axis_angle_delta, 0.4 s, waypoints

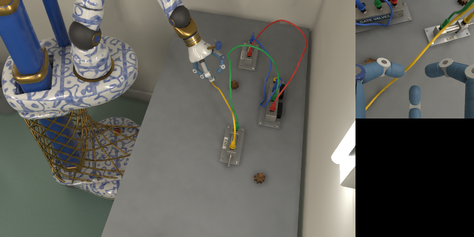R 501 -166 152, 45 -45 -77, -86 -44 -25, 33, tips 0 -24 132, 21 12 132, -21 12 132. Base. Camera 244 -1046 1174, 8 57 -82, 99 -14 0

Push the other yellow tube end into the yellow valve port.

position: -0.4 14.6 -1.6; rotation: 0.71 0.46 -0.53 25.4; gripper: 3.3; thumb: 0.0 0.0 -0.1; index: 0.0 0.0 0.0; middle: -0.1 0.0 0.0
base: 0.0 0.0 0.0
